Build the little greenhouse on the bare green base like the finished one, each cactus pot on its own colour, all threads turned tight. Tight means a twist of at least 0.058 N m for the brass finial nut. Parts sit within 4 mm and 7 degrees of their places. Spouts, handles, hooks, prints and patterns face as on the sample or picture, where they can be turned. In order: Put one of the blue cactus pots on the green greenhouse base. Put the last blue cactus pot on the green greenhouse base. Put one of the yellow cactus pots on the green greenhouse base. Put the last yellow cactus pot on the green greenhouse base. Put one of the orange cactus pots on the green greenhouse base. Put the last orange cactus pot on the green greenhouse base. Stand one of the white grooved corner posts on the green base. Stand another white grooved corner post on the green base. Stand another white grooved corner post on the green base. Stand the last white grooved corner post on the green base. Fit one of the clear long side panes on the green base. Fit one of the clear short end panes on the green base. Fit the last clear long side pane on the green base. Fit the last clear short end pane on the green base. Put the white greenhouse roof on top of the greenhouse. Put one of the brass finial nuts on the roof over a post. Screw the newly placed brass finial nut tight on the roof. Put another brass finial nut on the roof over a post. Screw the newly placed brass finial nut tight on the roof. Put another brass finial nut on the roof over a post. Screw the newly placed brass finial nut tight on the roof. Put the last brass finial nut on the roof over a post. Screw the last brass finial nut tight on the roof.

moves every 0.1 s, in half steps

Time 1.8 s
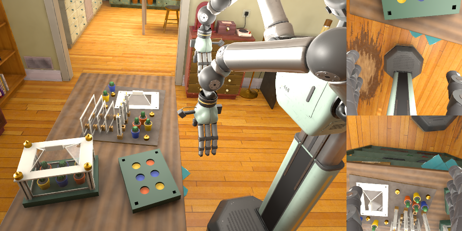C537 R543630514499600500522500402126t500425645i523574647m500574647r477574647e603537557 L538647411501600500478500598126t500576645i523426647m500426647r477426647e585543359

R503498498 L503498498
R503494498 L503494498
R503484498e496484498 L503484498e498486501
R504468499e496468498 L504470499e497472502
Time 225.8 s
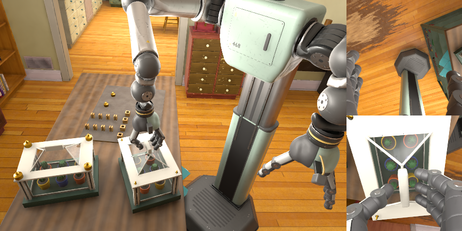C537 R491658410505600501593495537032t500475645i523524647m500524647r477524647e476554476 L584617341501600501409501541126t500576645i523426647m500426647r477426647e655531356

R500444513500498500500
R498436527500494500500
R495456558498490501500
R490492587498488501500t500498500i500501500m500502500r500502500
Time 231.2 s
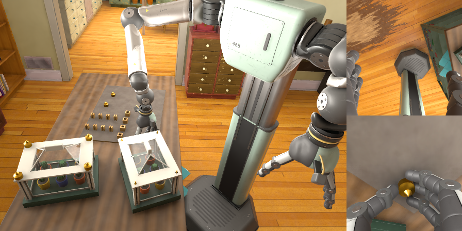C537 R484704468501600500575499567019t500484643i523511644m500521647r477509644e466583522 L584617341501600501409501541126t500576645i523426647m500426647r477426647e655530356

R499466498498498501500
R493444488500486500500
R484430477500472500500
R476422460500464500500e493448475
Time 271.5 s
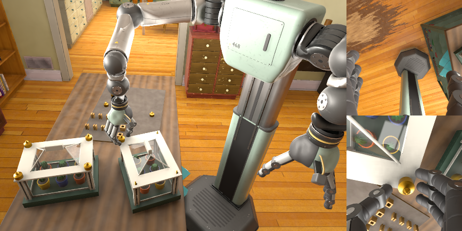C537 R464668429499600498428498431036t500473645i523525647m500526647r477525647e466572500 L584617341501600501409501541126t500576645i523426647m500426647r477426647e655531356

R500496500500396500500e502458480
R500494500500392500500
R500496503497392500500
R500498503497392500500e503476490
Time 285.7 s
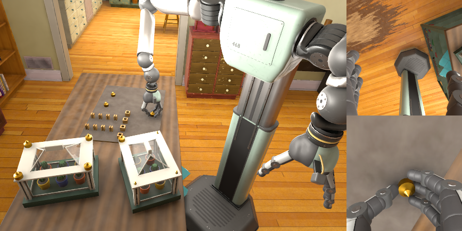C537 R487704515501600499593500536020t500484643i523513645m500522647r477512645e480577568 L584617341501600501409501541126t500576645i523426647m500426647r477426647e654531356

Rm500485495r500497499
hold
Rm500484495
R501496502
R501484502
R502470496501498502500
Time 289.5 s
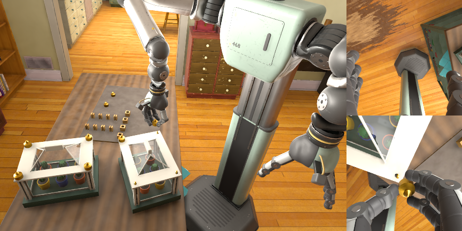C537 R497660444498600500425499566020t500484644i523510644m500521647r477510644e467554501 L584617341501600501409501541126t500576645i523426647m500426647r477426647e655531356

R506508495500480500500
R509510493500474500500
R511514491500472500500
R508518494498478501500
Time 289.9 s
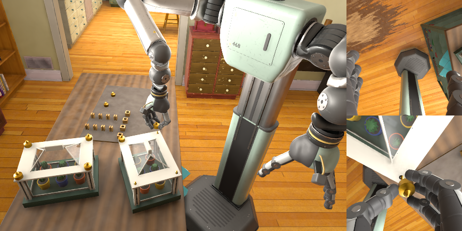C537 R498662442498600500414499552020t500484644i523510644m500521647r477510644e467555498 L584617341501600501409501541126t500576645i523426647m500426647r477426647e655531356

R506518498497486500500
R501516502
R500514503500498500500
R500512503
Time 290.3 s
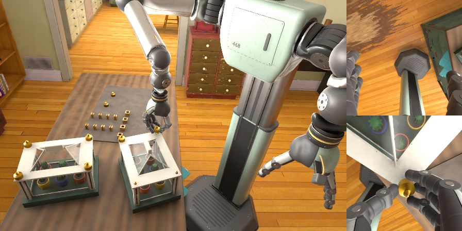C537 R499666441498600499411499546020t500484644i523510644m500521647r477510644e467558497 L584617341501600501409501541126t500576645i523426647m500426647r477426647e655531356

R501510502
R501506502
R501502502
R501500504
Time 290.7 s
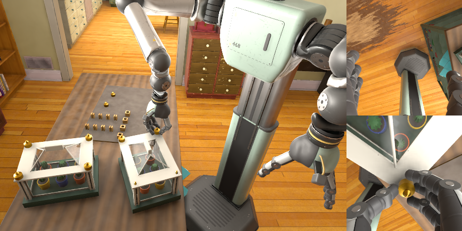C537 R499668441498600499411499546020t500484644i523510644m500521647r477510644e467559496 L584617341501600501409501541126t500576645i523426647m500426647r477426647e655531356

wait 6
R501500504
hold
hold
R498500504500546500500e498502501
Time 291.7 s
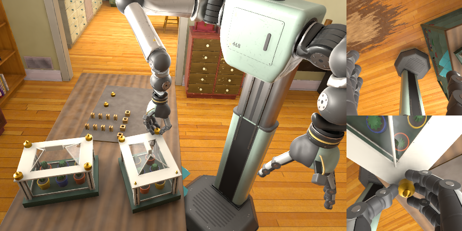C537 R499668442498600499413499550020t500483644i523510644m500521647r477510644e467559496 L584617341501600501409501541126t500576645i523426647m500426647r477426647e655531356

R497500502499592498500
R497500502499608498500
R497500502500610500500
R497500502500610500500
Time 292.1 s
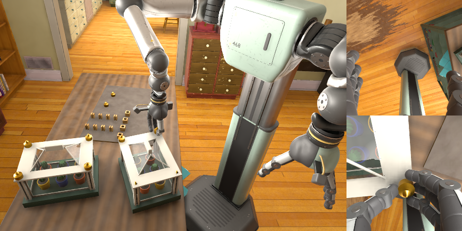C537 R498668442499600500475499597020t500483644i523510644m500521647r477510644e467563498 L584617341501600501409501541126t500576645i523426647m500426647r477426647e655531356

R497500502499608498500e498516507 Le494500499
R497500502499610498500t500509498m500483494
R498500504500610500500
R498500504500608500500
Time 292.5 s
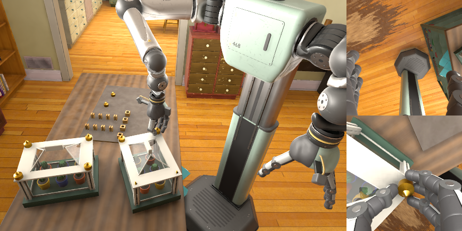C537 R497668442501600500545500589020t500483645i523510644m500520646r477510644e466566501 L585617341501600501409501541126t500576645i523426647m500426647r477426647e655531356

R498500504500610500500
R498500507500608500500e499512508
R501500507500610500500t500508497m500486495
R499500506499610498500i500501501m500487496r500500501e500496503
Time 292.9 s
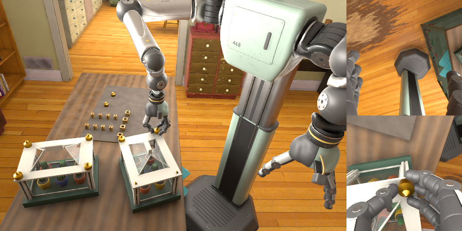C537 R497668442501600499596499527020t500483645i523510644m500520646r477510644e466569503 L584617341501600501409501541126t500576645i523426647m500426647r477426647e655530356

R501500507499610498500t500507498r500501501
R501500507500610500500t500506498e499506506
R502500506500610500500i500501500m500488497
R502500506500608500500t500505498m500489497r500501500e500502500
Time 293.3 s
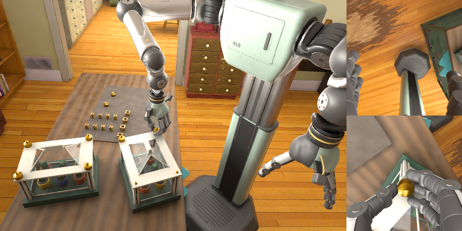C537 R497668443501600497580498440020t500483645i523512645m500521647r477511645e465570505 L585617341501600501409501541126t500576645i523426647m500426647r477426647e655530356

R502500506499610498500i500501500e500490497
R502500506499610498500m500489497r500502500
R504500505500610500500m500487496r500501500
R504500505500610500500t500506498e501494492
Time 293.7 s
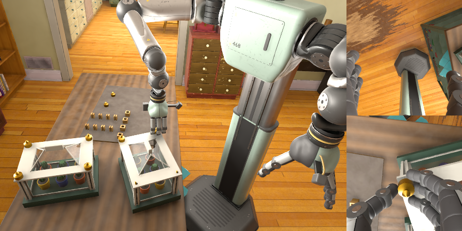C537 R498668443500600497510497401020t500482645i523512645m500520647r477512645e465571506 L584617341501600501409501541126t500576645i523426647m500426647r477426647e655531356

R502502503500608500500t500505498m500490497r500499500e500484490
R502500503500610500500t500502499m500497499
R504500502500604500500t500499500m500501500r500501500
R502500503499566498500i500501500
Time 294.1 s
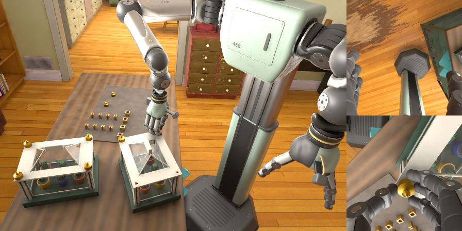C537 R498669443498600497438497421023t500482645i523512645m500522647r477512645e465570504 L585617341501600501409501541126t500576645i523426647m500426647r477426647e655531356

Rt500499500i500502500m500501500r500502500
Rt500499500i500502500m500501500r500502500
Rt500496500i500504500m500503500r500504500
Rt500493500i500509501m500507500r500509501
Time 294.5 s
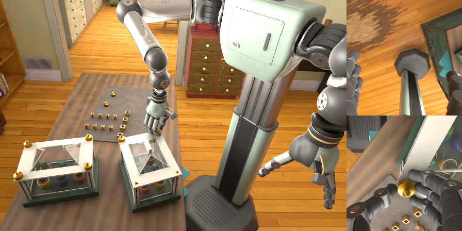C537 R498669443499600497435497424028t500479645i523515645m500524647r477515645e465571505 L584617341501600501409501541126t500576645i523426647m500426647r477426647e655531356

Rt500492500i500510501r500510501
Ri500508501m500503500r500508501
R501498502500498500500i500505501m500499500r500505501
R501498502500464500500
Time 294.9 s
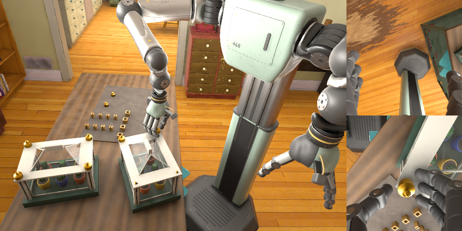C537 R498669443499600497436497423038t500473645i523524646m500529647r477524646e465571505 L584617341501600501409501541126t500576645i523426647m500426647r477426647e655531356

R500496503500420500500m500497499e501482494
R498494504500398500500m500498500r500501500
R498494501500394500500
R500496503501392502500
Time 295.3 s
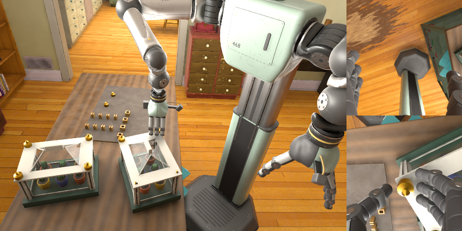C537 R498668443500600497509497400036t500472645i523525647m500526647r477525646e465568504 L584617341501600501409501541126t500576645i523426647m500426647r477426647e655531356

R498496501498390501500e501478494
R498494501498392501500
R497494502500392500500
R498496501500392500500
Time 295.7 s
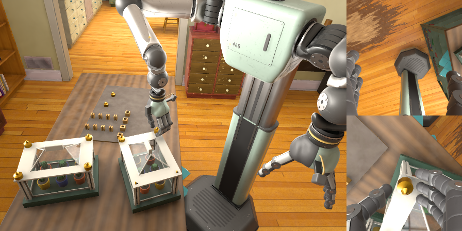C537 R498667443501600497572497431036t500472645i523525647m500526647r477525646e465564503 L584617341501600501409501541126t500576645i523426647m500426647r477426647e655531356

R498498501501392502500e503482485
R501498502501390502500
R501498502500392500500
R500500500500392500500e503482488
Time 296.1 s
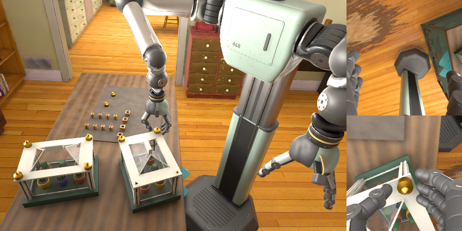C537 R497667443502600499599498514036t500472645i523525647m500526647r477525646e466560501 L584617341501600501409501541126t500576645i523426647m500426647r477426647e655531356

R501500502500392500500
R501498502500390500500
R501498502498390501500e508478481
R501500502498392501500
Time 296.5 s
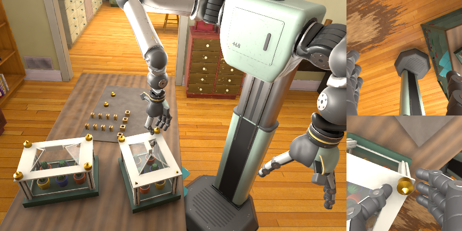C537 R498667442501600500557500582036t500472645i523525647m500526647r477525646e467556498 L584617341501600501409501541126t500576645i523426647m500426647r477426647e655531356

R501498502500392500500
R502498503500394500500
R502498503500392500500e502500493
R502500503500390500500
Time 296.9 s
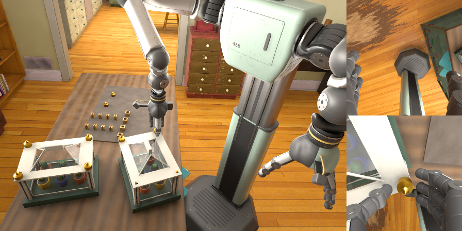C537 R498667442500600500490500599036t500472645i523525647m500526647r477525646e468553495 L584617341501600501409501541126t500576645i523426647m500426647r477426647e655531356

R501500504498392501500e502500496
R502500503498390501500e498508501
R504502505500392500500
R501502504500392500500e500502500
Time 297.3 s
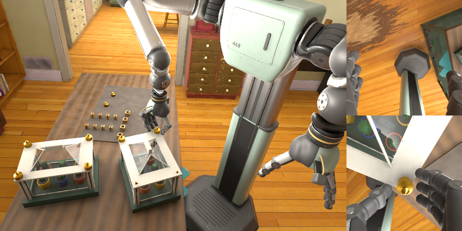C537 R498667443499600500415499553036t500472645i523525647m500526647r477525646e468553495 L584617341501600501409501541126t500576645i523426647m500426647r477426647e655531356

R500502503500390500500t500501500i500499500m500498500r500499500e498508504
R501502504500390500500t500504500i500495500m500495500r500496500
R501502504498396501500t500508500m500494500r500493500
R501500504498434501500t500505500i500495500m500494500r500496500
